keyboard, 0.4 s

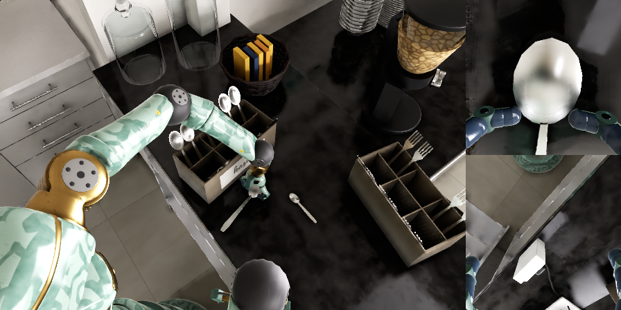R 10 629 104, 0 100 0, 16 0 99, 83, tips 0 -50 96, 0 49 97. L 11 952 475, -11 98 -14, 78 0 -63, 28, tips 0 20 84, 0 -18 84. Camera 956, -4 84 53, 100 5 0

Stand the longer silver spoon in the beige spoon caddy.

L> r14 x15 thumb 0 6 2 index 0 -6 3
